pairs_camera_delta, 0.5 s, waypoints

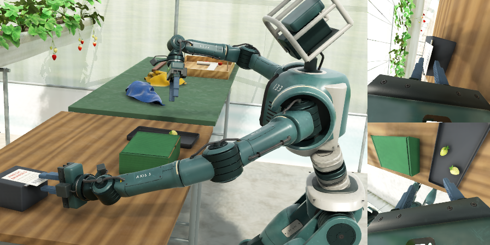R -38 -101 1979, -5 98 -18, -19 17 97, 72. L -375 161 1398, -88 -4 48, 9 97 24, 26. Base. Camera 643, 5 -96 -28

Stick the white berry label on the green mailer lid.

R: position x=+0 y=+0 z=+0 | L: position x=-4 y=-1 z=+2 rotation rx=-0.1 ry=-0.2 rz=-0.1 grip=-4 | base forward=+0 left=+0 turn_left=+0.0
